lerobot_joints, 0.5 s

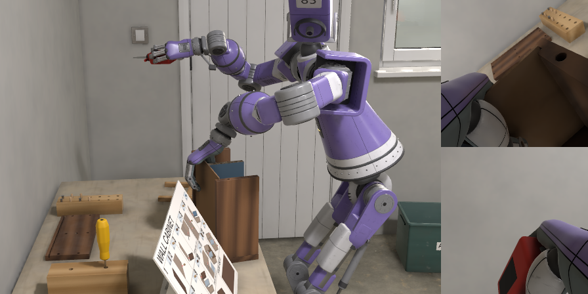R joints 69 59 -21 130 23 -76 -20, 557 -324 453, 67 -66 -34, 73 66 16, 33, tips -3 21 121, 22 65 124, 6 73 126, -15 67 122. L joints 120 63 -116 131 43 -69 83, 442 217 167, -7 6 -100, -100 -6 6, 16, tips 15 -31 125, 21 -62 125, 4 -62 125, -13 -63 122. Torso joints 450. Base. Camera 552 1870 791, -9 -95 -29, -99 10 -1
{"right_j1.pos": 68.6, "right_j2.pos": 58.9, "right_j3.pos": -21.3, "right_j4.pos": 129.7, "right_j5.pos": 23.1, "right_j6.pos": -75.5, "right_j7.pos": -19.9, "right_grip.pos": 34, "right_thumb_x.pos": -3.3, "right_thumb_y.pos": 21.4, "right_thumb_z.pos": 121.1, "right_index_x.pos": 21.9, "right_index_y.pos": 64.8, "right_index_z.pos": 124.4, "right_middle_x.pos": 5.5, "right_middle_y.pos": 73.4, "right_middle_z.pos": 126.1, "right_ring_x.pos": -14.9, "right_ring_y.pos": 67.0, "right_ring_z.pos": 121.7, "left_j1.pos": 120.0, "left_j2.pos": 63.1, "left_j3.pos": -115.8, "left_j4.pos": 130.6, "left_j5.pos": 43.3, "left_j6.pos": -68.6, "left_j7.pos": 82.6, "left_grip.pos": 17, "left_thumb_x.pos": 15.5, "left_thumb_y.pos": -31.2, "left_thumb_z.pos": 124.8, "left_index_x.pos": 21.0, "left_index_y.pos": -62.0, "left_index_z.pos": 125.3, "left_middle_x.pos": 3.8, "left_middle_y.pos": -62.0, "left_middle_z.pos": 125.4, "left_ring_x.pos": -13.0, "left_ring_y.pos": -62.6, "left_ring_z.pos": 121.5, "t1.pos": 449.6, "forward.pos": 0.0, "left.pos": 0.0, "turn_left.pos": 0.0}

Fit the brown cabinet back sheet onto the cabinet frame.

{"right_j1.pos": 68.7, "right_j2.pos": 58.9, "right_j3.pos": -21.3, "right_j4.pos": 129.7, "right_j5.pos": 23.2, "right_j6.pos": -75.6, "right_j7.pos": -19.9, "right_grip.pos": 19, "right_thumb_x.pos": 9.8, "right_thumb_y.pos": 69.3, "right_thumb_z.pos": 100.4, "right_index_x.pos": 19.9, "right_index_y.pos": 40.2, "right_index_z.pos": 113.4, "right_middle_x.pos": 4.2, "right_middle_y.pos": 53.8, "right_middle_z.pos": 118.3, "right_ring_x.pos": -12.2, "right_ring_y.pos": 58.3, "right_ring_z.pos": 119.0, "left_j1.pos": 126.6, "left_j2.pos": 65.5, "left_j3.pos": -110.6, "left_j4.pos": 133.3, "left_j5.pos": 53.8, "left_j6.pos": -73.3, "left_j7.pos": 76.6, "left_grip.pos": 16, "left_thumb_x.pos": 15.4, "left_thumb_y.pos": -31.3, "left_thumb_z.pos": 124.8, "left_index_x.pos": 21.0, "left_index_y.pos": -62.6, "left_index_z.pos": 125.3, "left_middle_x.pos": 3.8, "left_middle_y.pos": -61.9, "left_middle_z.pos": 125.5, "left_ring_x.pos": -13.0, "left_ring_y.pos": -62.5, "left_ring_z.pos": 121.1, "t1.pos": 449.7, "forward.pos": 0.1, "left.pos": 0.0, "turn_left.pos": 0.0}
